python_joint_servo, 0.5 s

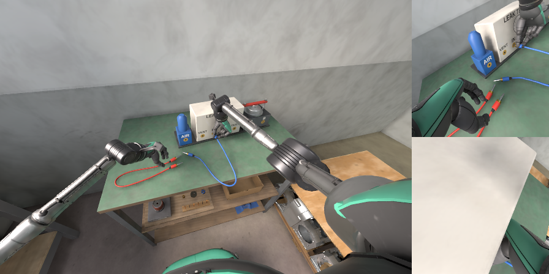R joints 55 21 -40 58 29 -91 104, 616 -226 877, 8 43 -90, 13 -90 -42, 8, tips 12 37 123, 20 60 125, 4 60 125, -10 43 56, -22 41 51. L joints 37 36 -50 104 37 -60 42, 499 53 894, -5 -25 -97, -97 24 -1, 27, tips 15 -26 124, 24 -67 125, 6 -68 125, -10 -40 66, -21 -39 59. Torso joints 322. Base. Camera 101 -23 1383, 70 -20 -69, -26 -96 1
right.servo_j([0.952, 0.359, -0.698, 1.016, 0.505, -1.588, 1.821])
right.gripper.move(0.008)
right.move_thumb(0.012, 0.037, 0.123)
right.move_index(0.020, 0.060, 0.125)
right.move_middle(0.004, 0.060, 0.125)
right.move_ring(-0.010, 0.043, 0.056)
right.move_little(-0.022, 0.041, 0.051)
left.servo_j([0.649, 0.624, -0.874, 1.807, 0.647, -1.049, 0.729])
left.gripper.move(0.027)
left.move_thumb(0.015, -0.026, 0.124)
left.move_index(0.024, -0.067, 0.125)
left.move_middle(0.006, -0.068, 0.125)
left.move_ring(-0.010, -0.040, 0.066)
left.move_little(-0.021, -0.039, 0.059)
torso.move(0.322)
base.move(0.000, 0.000, 0.000)

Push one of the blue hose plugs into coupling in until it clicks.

right.servo_j([0.988, 0.326, -0.702, 0.942, 0.497, -1.553, 1.804])
right.gripper.move(0.000)
right.move_thumb(0.020, 0.070, 0.107)
right.move_index(0.020, 0.043, 0.118)
right.move_middle(0.005, 0.044, 0.117)
right.move_ring(-0.010, 0.043, 0.055)
right.move_little(-0.021, 0.041, 0.051)
left.servo_j([0.652, 0.620, -0.874, 1.795, 0.653, -1.046, 0.723])
